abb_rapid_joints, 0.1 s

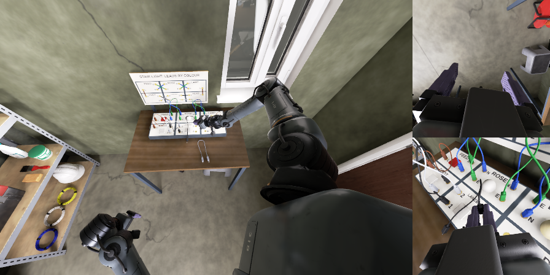R joints 39 77 -98 80 21 -14 99, 481 -625 897, 78 -20 -59, -24 -97 0, 12. L joints 18 -5 -25 90 11 -108 15, 492 63 951, 0 0 -100, 0 -100 0, 94. Torso joints 550. Base. Head -69 57. Camera 185 -65 1670, 20 -51 -84, -93 -36 0
T_ROB_R: MoveAbsJ [39.4,77.1,-97.6,79.8,20.9,-14.3,99.1], vmax, fine, tool0;
T_ROB_R: g_MoveTo 11.8;
T_ROB_L: MoveAbsJ [17.6,-4.8,-25.1,89.5,10.5,-107.7,15.2], vmax, fine, tool0;
T_ROB_L: g_MoveTo 94.0;
Set_torso [549.9];
Set_base [0.0,0.0,0.0];
Set_head [-68.8,57.2];

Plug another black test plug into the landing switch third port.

T_ROB_R: MoveAbsJ [38.2,75.6,-97.6,78.1,21.8,-15.5,100.5], vmax, fine, tool0;
T_ROB_R: g_MoveTo 0.0;
T_ROB_L: MoveAbsJ [17.6,-4.8,-25.1,89.5,10.5,-107.7,15.3], vmax, fine, tool0;
Set_base [-0.1,0.0,0.0];
Set_head [-68.7,57.3];
